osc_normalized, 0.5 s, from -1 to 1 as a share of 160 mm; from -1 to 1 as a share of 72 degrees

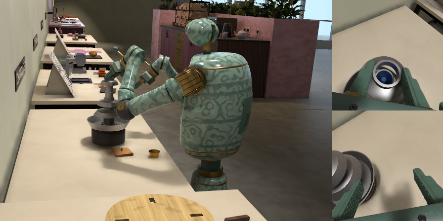R 493 -123 266, 69 16 -70, 21 -98 -1, 83. L 543 59 344, 76 -19 -62, -23 -97 0, 43. Base. Camera -492 1874 708, 36 -90 -24, -92 -38 5

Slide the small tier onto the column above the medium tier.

[0.000, 0.000, 0.000, 0.000, 0.000, 0.000, -0.50, -0.008, 0.003, -0.069, 0.006, 0.003, 0.000, 0.39, 0.000, 0.000, 0.000]
